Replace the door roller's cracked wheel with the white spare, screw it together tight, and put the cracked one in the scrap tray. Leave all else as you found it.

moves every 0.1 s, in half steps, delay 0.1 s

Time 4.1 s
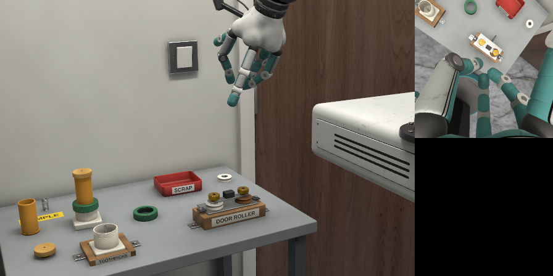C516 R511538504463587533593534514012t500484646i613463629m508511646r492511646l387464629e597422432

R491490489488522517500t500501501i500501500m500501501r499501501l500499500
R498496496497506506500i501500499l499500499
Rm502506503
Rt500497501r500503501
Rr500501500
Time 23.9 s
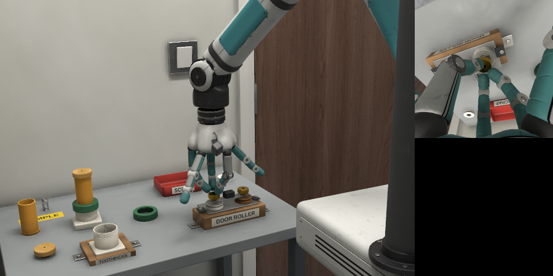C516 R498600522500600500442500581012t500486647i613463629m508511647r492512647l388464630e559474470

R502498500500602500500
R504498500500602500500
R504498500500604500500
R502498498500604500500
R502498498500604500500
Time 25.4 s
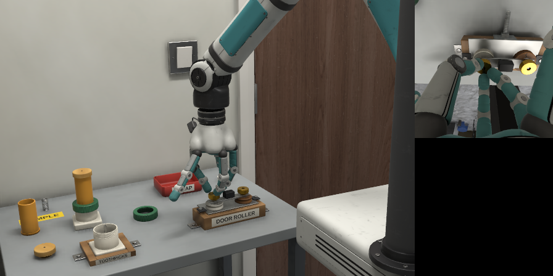C516 R498601522500600500589500455011t500486647i613463629m508510646r492511646l388464630e559475471

R502510500500398500500
R502508500500394500500
R502508500500394502500m501502502r501502502
R502508500500394502500
R502508500500392500500m502503502
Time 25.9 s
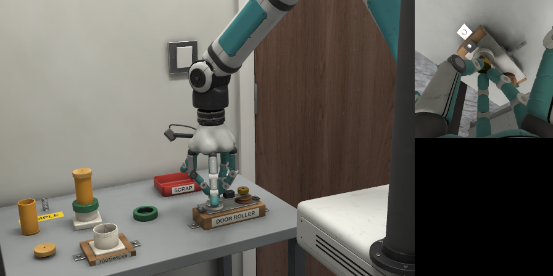C516 R498601522500600500592500540010t500486647i613463629m507510645r491510646l388464630e559475471

R502510500500392500500r501503502
R502510500498394500500m502504502r501504502
R502510500498394500500
R502510498498394500500m502505503r500505503
R502510498498394500500r500506503
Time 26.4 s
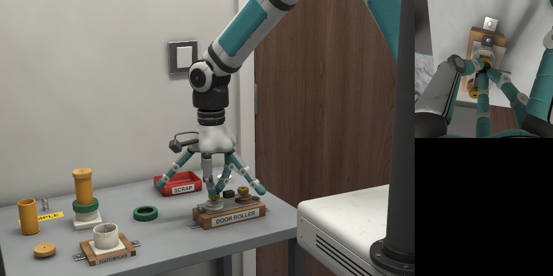C516 R498601522501600500516500599009t500486647i613463629m508509646r492509646l388464630e559475471

R502510498498392500500
R502510500498392500500m502505503r500507503
R504510500498394500500m502506503
R504510498498394500500
R504510498500394500500r500508503
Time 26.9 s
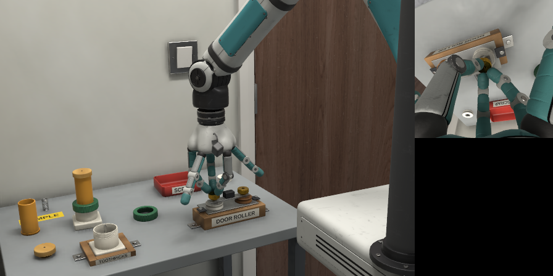C516 R498601522500600500426500567009t500486647i613463629m508510646r492509646l388464630e559475471

R504510498500394500500m502506503r500508503
R504510498500394498500m502506503r499509503
R504510500500394498500m502506503
R502512500500392498500
R502512500500392498500
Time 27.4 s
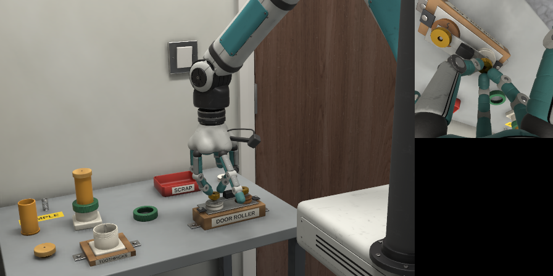C516 R498601522499600500403500475011t500486647i613463629m508511646r493511646l388464630e559474470

R504510500500394498500m503506504r500497499
R506510499500394500500r500494498
R504510500500394500500
R504510502500394500500m505506505
R504510502502394500500
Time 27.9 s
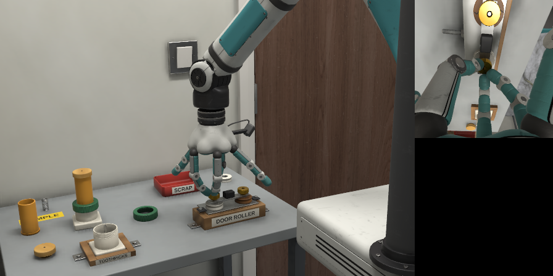C516 R498601521500600499469499405012t500486647i613463629m506511646r491513647l388464630e559475471

R504510500502394500500
R502510500500394500500m506506505
R502506500500416500500m507506505
R504500500500458502500
R504496500m508506505
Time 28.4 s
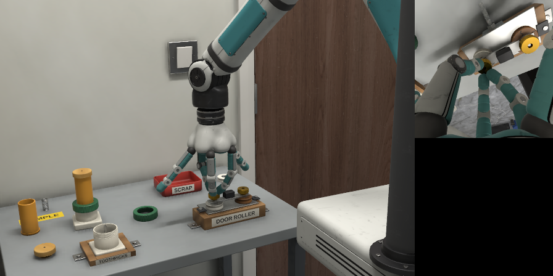C516 R498601522501600500557499418012t500486647i613463629m506512647r491512647l388464630e559475471

Rm508505504
Rm502501500
Rm497496497
Rm495495496
hold
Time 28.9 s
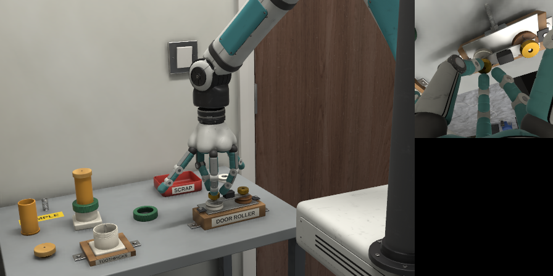C516 R498600522500600500561500421015t500486647i613463629m512515649r491512647l388464630e559474470

hold
R502498498
hold
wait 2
R502498498500544500500
R502498498500588500500
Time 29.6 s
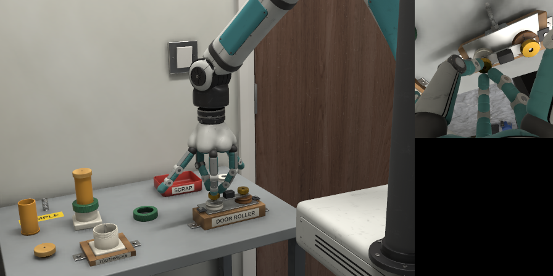C516 R498600522500600500561500421012t500486647i613463629m508512647r491512647l388464630e559474470

R504498500500602500500
R504498500500604500500
R502498500500604500500
R502498498500604500500
R502498498500604500500
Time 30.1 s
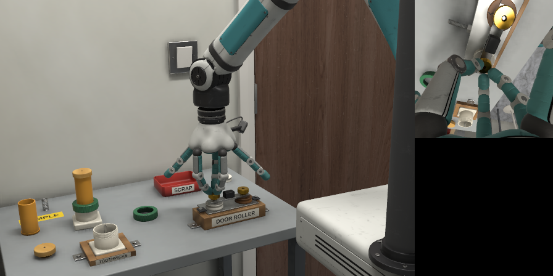C516 R498600522500600500473500404012t500486647i613463629m508512647r492512647l388464630e559474470

R502498500500604500500
R502498500500604500500
R502498500500604500500
R502498498500604500500
R504498498500602500500
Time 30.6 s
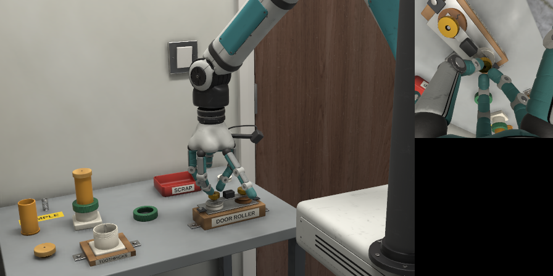C516 R498600522500600500405500470012t500486647i613463629m508512647r491512647l388464630e559474470

R504498500500602500500
R502498500500604500500
R502498500500604500500
R502498498500604500500
R504498498500604500500
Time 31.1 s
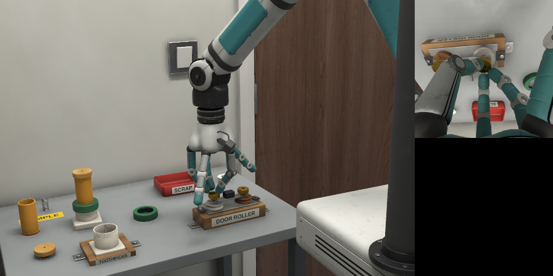C516 R498600522500600500423500564012t500486647i613463629m508512647r491512647l388464630e559474470

R504498500500604500500
R502498500500604502500
R502498500500604502500
R504498498500602500500
R502498498500602500500
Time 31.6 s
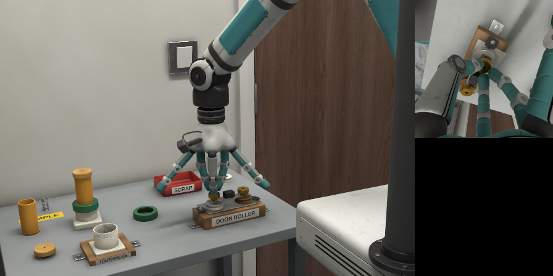C516 R498600522500600500512500599012t500486647i613463629m508512647r492512647l388464630e559474470

R502498500500604500500
R502498500500604500500
R502498500500604500500
R502498498500604500500
R504498498502604500500
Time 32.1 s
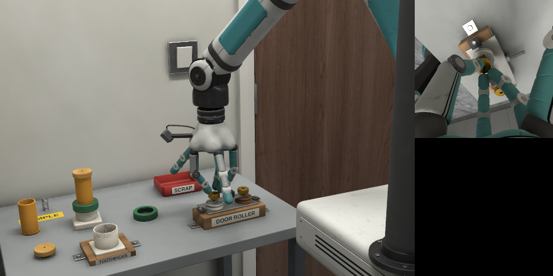C516 R498600522500600500589500545012t500486647i613463629m508512647r492512647l388464630e559474470

R504498498502604500500
R502498500500602500500
R502504500500576500500
R502510498500534500500
R502510498500480500500
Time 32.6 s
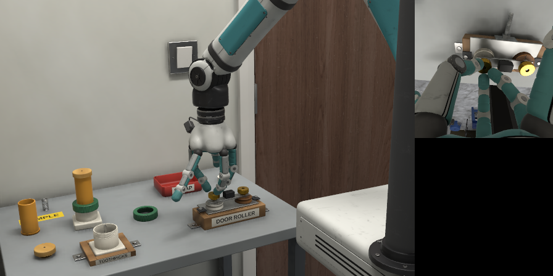C516 R498601522500600500590500457012t500486647i613463629m508512647r492512647l388464630e559475470

R502508500500428502500
R502508500500402502500
R502508500500394500500
R500508500500392500500r498502502
R500508500500394502500
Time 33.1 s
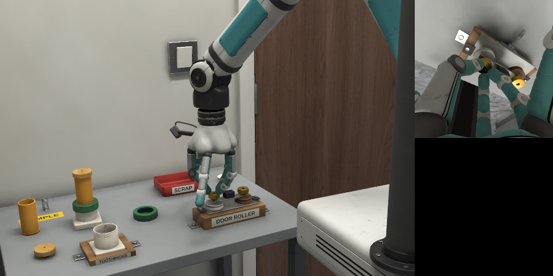C516 R498601521500600500599500516011t500486647i613463629m508512647r493510645l388464630e559475471

R502508500500394502500r498503503
R502508500500394500500t500499500m501499500
R502508498500394500500m501499500
R502508498498394502500r498504503
R502508498498394502500
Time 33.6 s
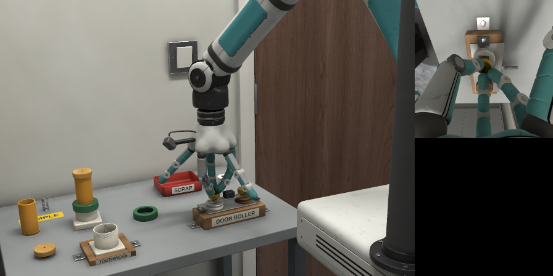C516 R498601522501600500541499591011t500486646i613463629m508511647r493509645l388464630e559475470

R502508498500394500500r497505504
R502508498500392500500
R502508498498392500500r497506504
R504508498498394500500r497507504
R504508498498394500500
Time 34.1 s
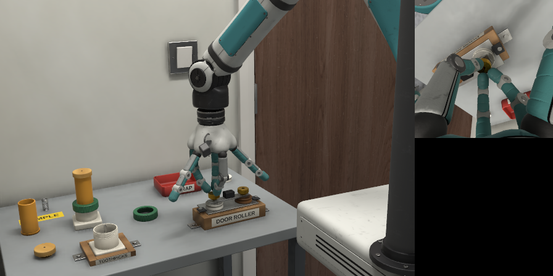C516 R497601522500600501445500584011t500486646i613463629m509511647r492509645l388464630e559475470

R504508498498394500500r497508505
R504508498500394500500r497509505
R504508498500394498500r496510505
R504508498500394498500
R504510498498394498500r495511505
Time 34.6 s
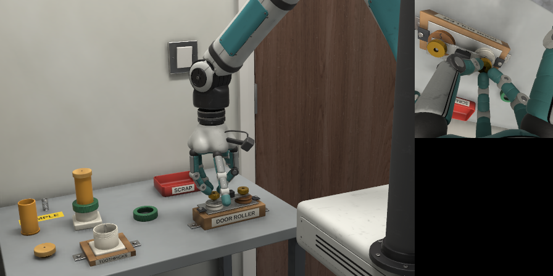C516 R498601522500600501400500500010t500486646i613463629m509511647r493509646l388464630e559474470

R504508498498392498500
R504508498500392500500r495512506
R504508498500394500500r494512506
R504508498500394498500m499500500r494513506
R504510498500394498500
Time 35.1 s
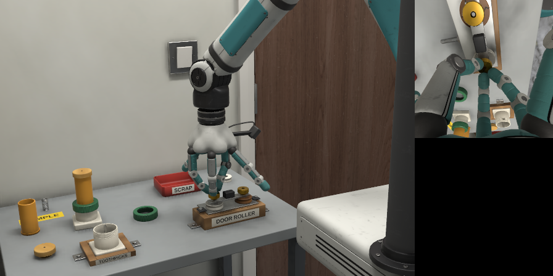C516 R497601522499600500445500416011t500486646i613463629m509511647r493509645l388464630e559474470

R504510498500394500500r493513506
R504510498500394500500r493514506
R504510498500394498500
R504508498500406498500
R504500498500446500500r493514507
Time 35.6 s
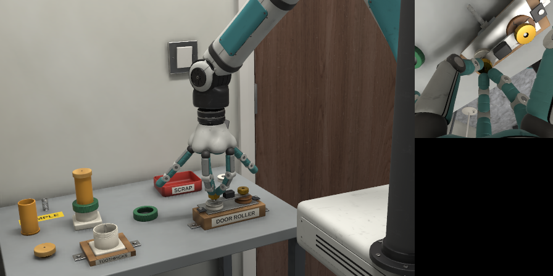C516 R498601522500600500540500408012t500486646i613463629m508512647r493510645l388464630e559475471

R504494498500482500500
Rm499498499r493513506
Rm500499499r501496498
Rr505490495
Rm501500500r505490495
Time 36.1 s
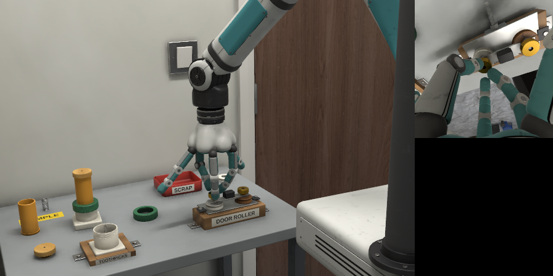C516 R498600521500600500561500420020t500486646i613463629m508511646r486522652l388464630e559474470

R502496500500512500500r503494497
R502496500500552500500
R502498500500588502500
R502500498500602502500
R504498498500604500500
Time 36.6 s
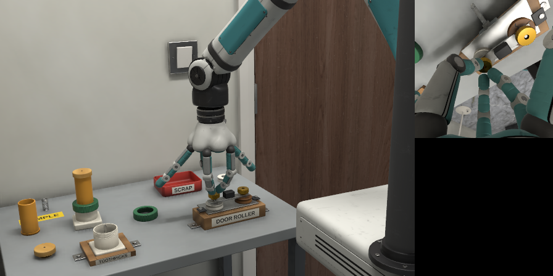C516 R498600522500600500528500404013t500486646i613463629m508511646r491512647l388464630e559474470

R504498500500602498500
R502498500500602500500
R502500498500604500500
R502498498500604500500
R502498500500604500500
